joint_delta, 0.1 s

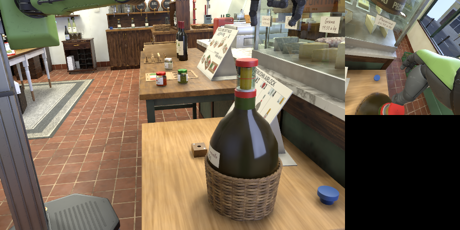R joints 84 52 29 -79 8, 524 -720 482, 0 0 -100, 54 -84 -1, 70, tips 15 4 124, 24 89 126, 6 89 125, -10 40 66. Torso joints 712. Base. Camera -8 -1211 510, 43 83 -35, 88 -48 -5

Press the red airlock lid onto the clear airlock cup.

R519498475518477501t500500500i500500500m500500500r500500500 B500500500
